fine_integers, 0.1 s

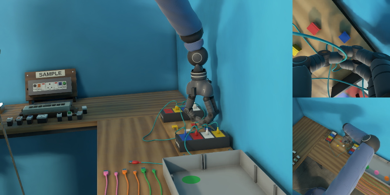R 893 -108 55, 3 1 -100, 59 -81 1, 0, tips 0 -9 159, 15 3 160, -15 7 160. Base. Camera 340 -1481 537, 23 94 -24, 97 -25 -6
89297,-10824,5484,29869,9721,559,0,0,-852,15924,1517,268,16023,-1517,729,15994,0,0,0

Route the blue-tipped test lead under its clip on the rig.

89573,-9186,6438,30002,9475,669,0,0,-620,15789,1517,43,15880,-1517,483,15903,1,-1,-5
